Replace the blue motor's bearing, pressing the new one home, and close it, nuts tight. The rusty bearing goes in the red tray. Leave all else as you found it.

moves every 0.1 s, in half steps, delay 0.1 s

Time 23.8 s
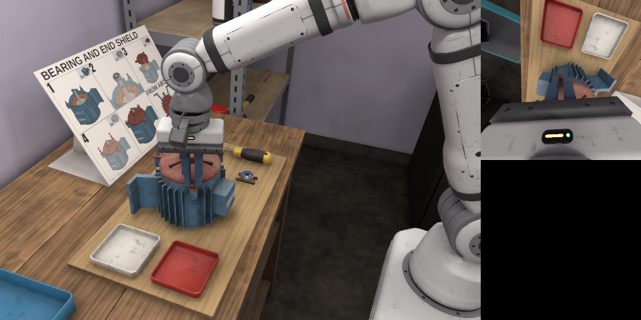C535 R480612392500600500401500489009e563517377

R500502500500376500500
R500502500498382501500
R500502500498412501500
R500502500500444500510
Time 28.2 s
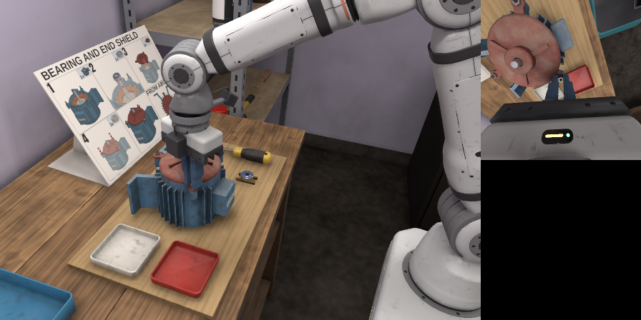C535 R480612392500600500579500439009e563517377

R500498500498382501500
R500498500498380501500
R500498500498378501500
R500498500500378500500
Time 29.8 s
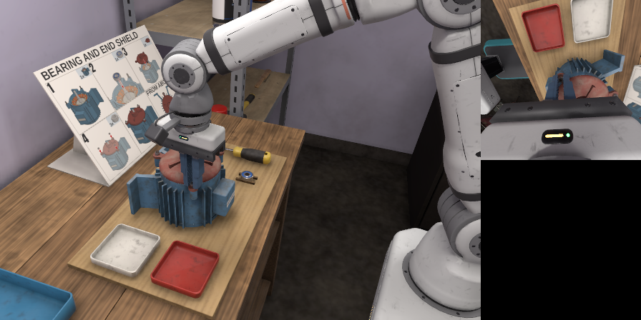C535 R480612392500600500405500533009e563517377

R500498500498378501500
R500498500500378500500
R500498500500378500500
R500498500498384501500
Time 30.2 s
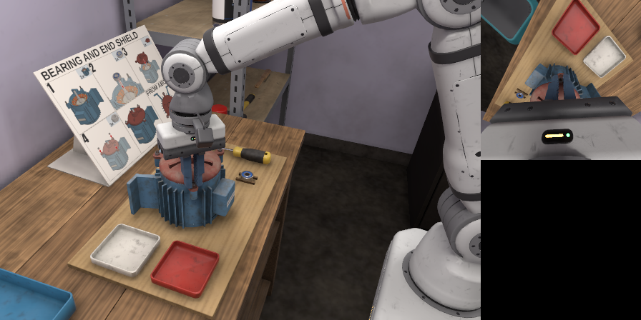C535 R480612392500600500415500448009e563517377

R500498500498412501500
R500498500500446500510
R500498500500474500505
hold
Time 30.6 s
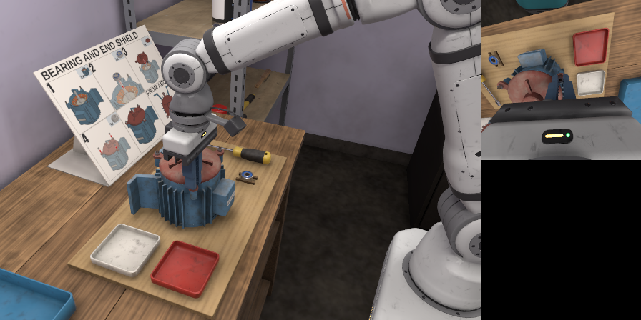C535 R480612392500600500463500407009e563517377

hold
R500500500500506500500
R500500500500530500500
R500500500500558500500
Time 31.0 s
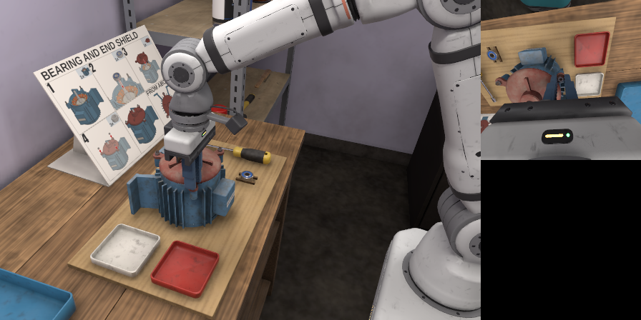C535 R480612392500600500465500406014e563517377

R502500499500586500500
R502500499502606499500
R500500500502616499500
R500498500502620499500
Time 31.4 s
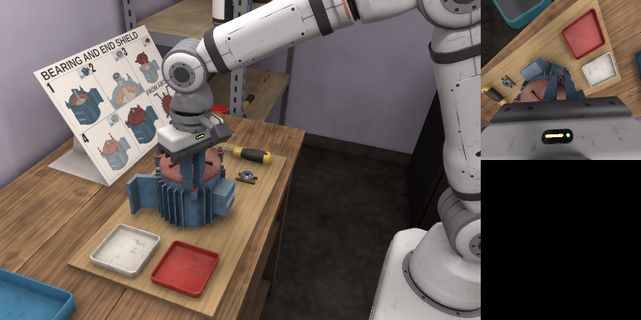C535 R480612392500600500420500440014e563516377

R500498500502620499500
R500500500502618499500
R500500500500618500500
R500500500500618500500
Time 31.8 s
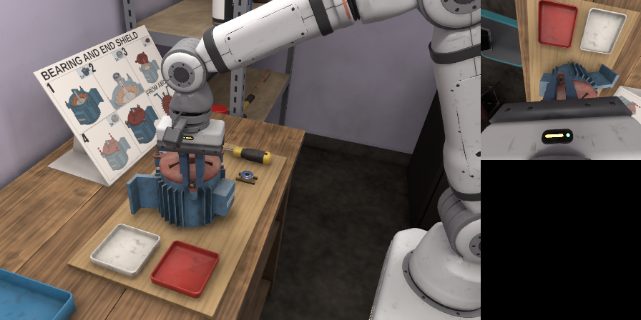C535 R480612392500600500402500521014e563517377

R500498500502618499500
R500500500502620499500
R500500500502620499500
R502500499500618500500
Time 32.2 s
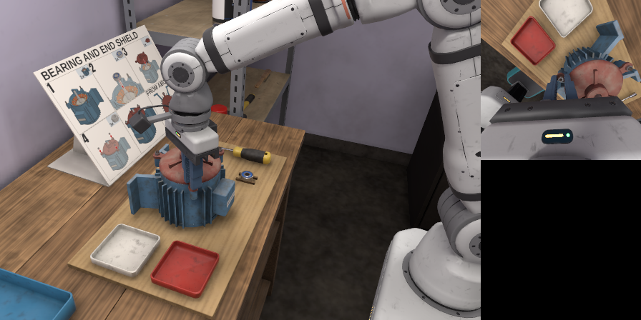C535 R480612392500600500452500588014e563517377

R500500500500618500500
R500500500502618499500
R500500500502618499500
R500500500502618499500
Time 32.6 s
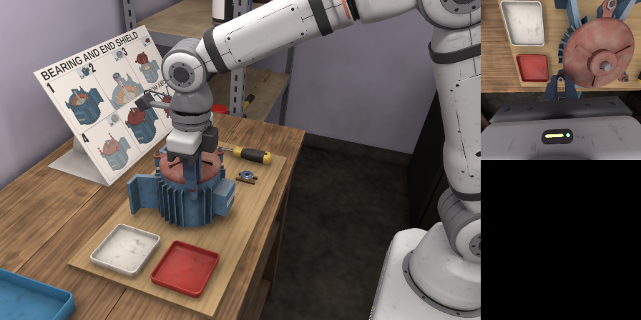C535 R480612392500600500534500594014e563517377

R500498500500620500500
R500498500500620500500
R502500499502618499500
R502500499502618499500
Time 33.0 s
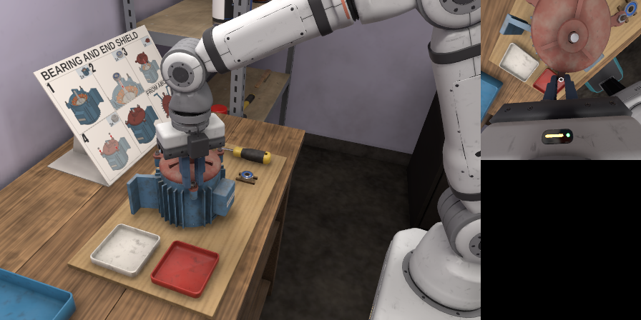C535 R480612392500600500594500535014e563517377

R500500500502618501500
R500500500502618501500
R500500500500618500500
R500498500500620500500
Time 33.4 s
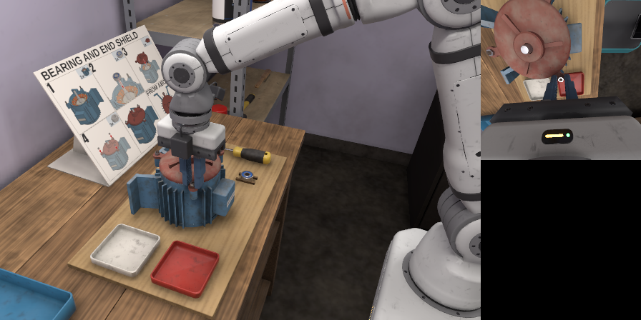C535 R480612392500600500588500453014e563516377

R500498500502620499500
R500500500502614499500
R500500500500584500500
R500500500500552500486
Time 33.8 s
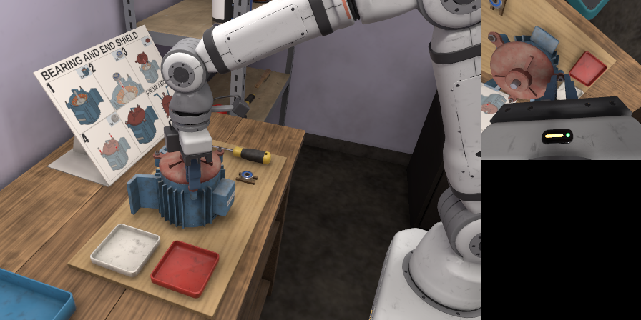C535 R480612392500600500523500403014e563517377

R500498500500524500500
R500500500
hold
hold
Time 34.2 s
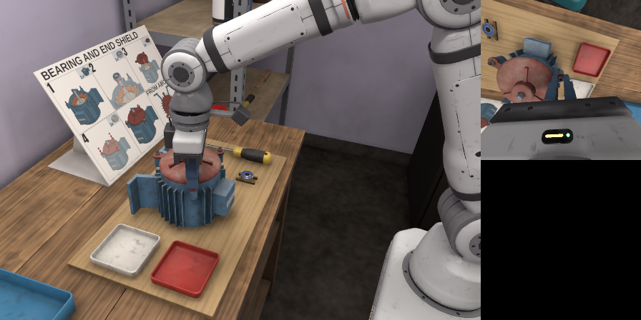C535 R480612392500600500499500400010e563517377

R500500500500500500500
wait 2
R500500500500472500500
R500500500500440500500
R500500500500410500500
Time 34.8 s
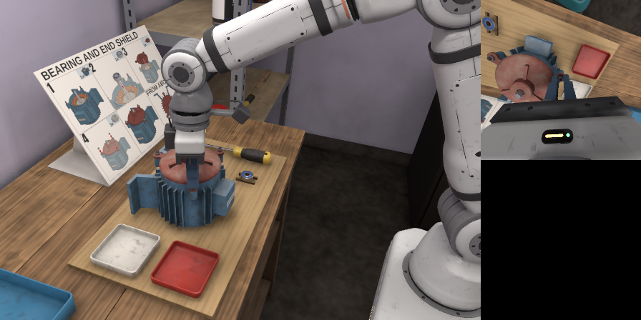C535 R480612392500600500512500401010e563517377

R500500500498392501500
R500500500498384501500
R500500500498382501500
R500500500498382501500
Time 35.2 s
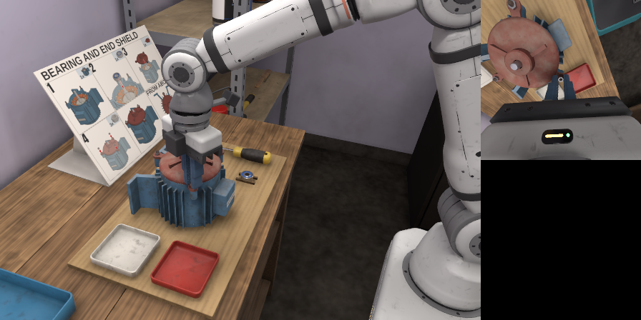C535 R480612392500600500578500437010e563517377

R500500500498382501500
R500500500500382500500
R500500500500382500500
R500500500498382501500
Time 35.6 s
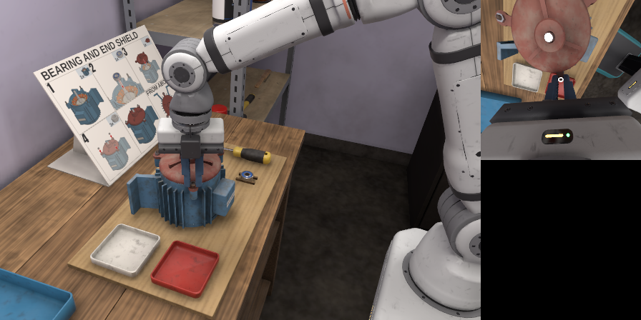C535 R480612392500600500598500517010e563516377

R500500500498380499500
R500500500500380500500
R500500500500382500500
R500500500500382500500
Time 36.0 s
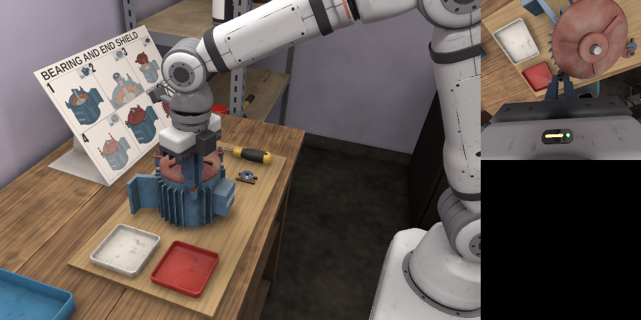C535 R480612392500600500551500586010e563516377

R500500500498382501500
R500500500498382501500
R500500500500382500500
R500500500500380500500
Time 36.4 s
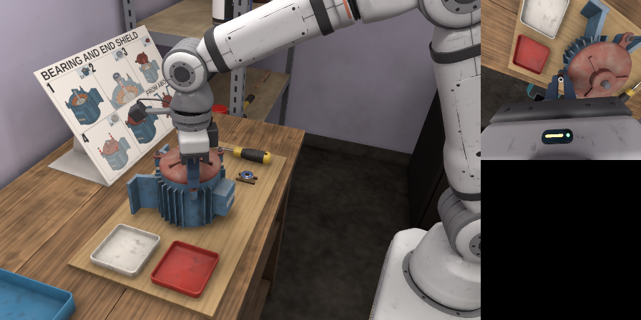C535 R480611392500600500469500595010e563516377

R500500500500380500500
R500500500498382501500
R500500500498382501500
R500500500500382500500
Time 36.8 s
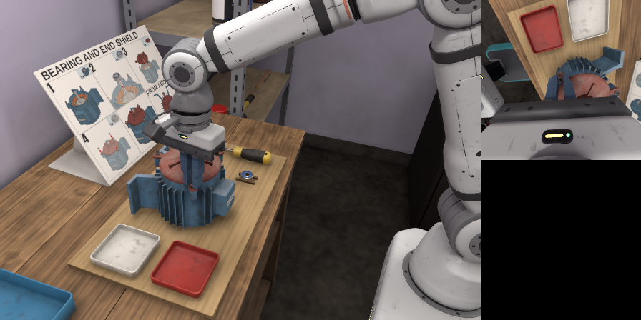C535 R480611392500600500408500539010e563516377

R500500500500382500500
R500500500500380500500
R500500500498380501500
R500500500498382501500
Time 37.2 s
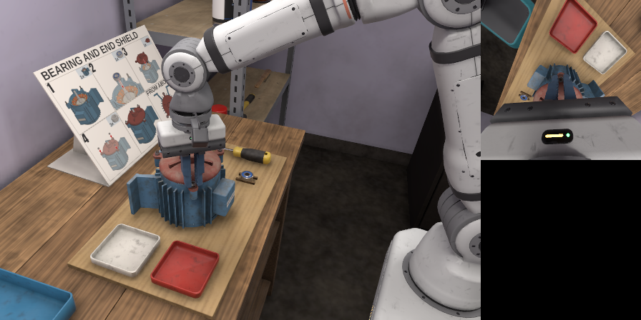C535 R480611392500600500411500455010e563516377

R500500500500388500500
R500500500500414500500
R500500500500446500510
R500500500500476500505
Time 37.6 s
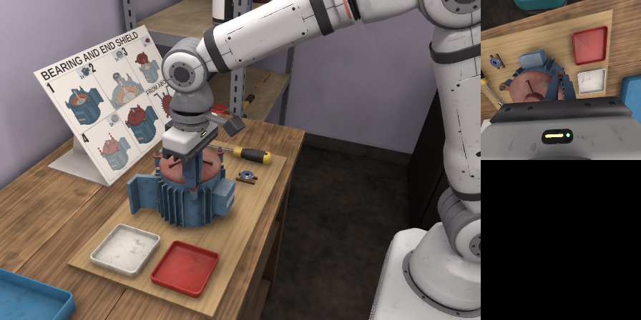C535 R480611392500600500460500408010e563516377

hold
hold
hold
R500500500500500500500
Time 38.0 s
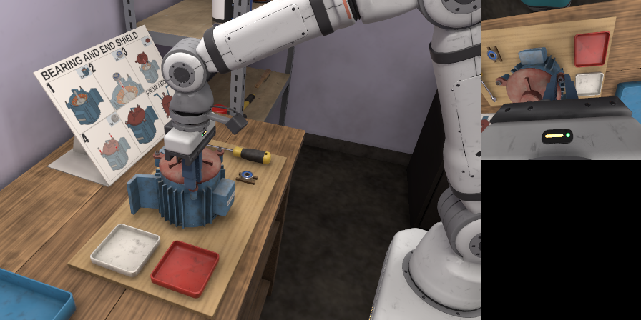C535 R480611392500600500466500406015e563516377

R500500500500504500500
R500498500500528500500
R500498500500558500500
R500500500500588500500
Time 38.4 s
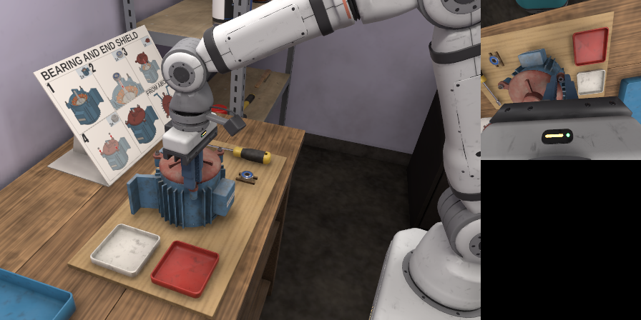C535 R480611392500600500454500411015e563516377

R500500500500608500500
R502500499502616499500
R502500499502618499500
R500500500502618499500
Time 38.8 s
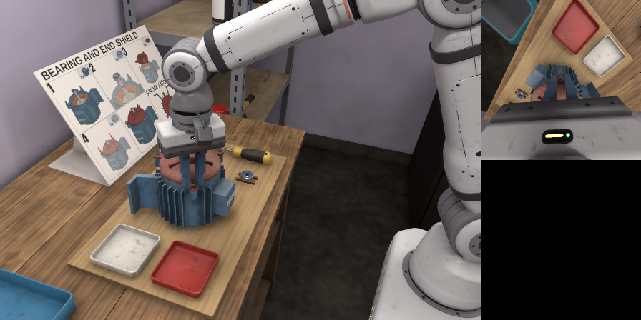C535 R480611392500600500405500468015e563516377

R500498500500618500500
R500498500500618500500
R500500500502620499500
R500500500502620499500
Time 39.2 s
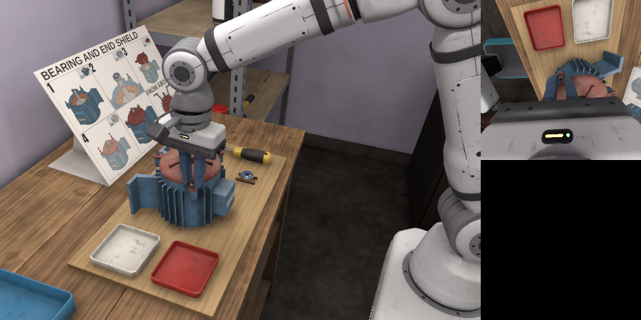C535 R480611392500600500414500550015e564516377

R500500500502618499500
R500500500500618500500
R500500500500618500500
R500500500500618500500
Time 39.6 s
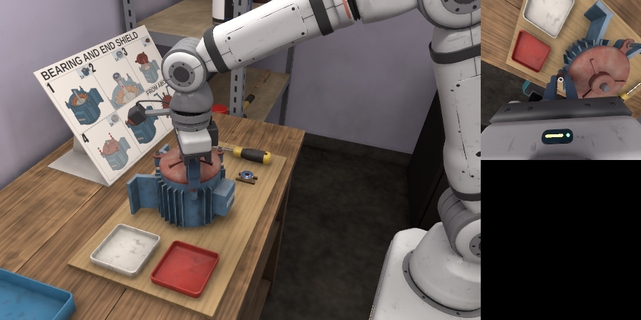C535 R480611392500600500482500598015e563516377

R502498499502618499500
R500500500502620499500
R500500500502620499500
R500500500500618500500
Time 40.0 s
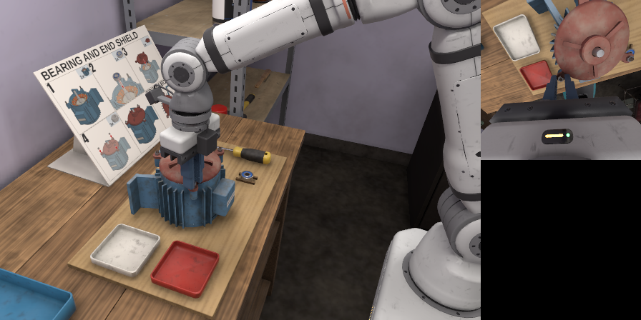C535 R480611392500600500562500578015e563516377

R500500500500618500500
R500500500502618499500
R500500500502618499500
R500498500502618501500
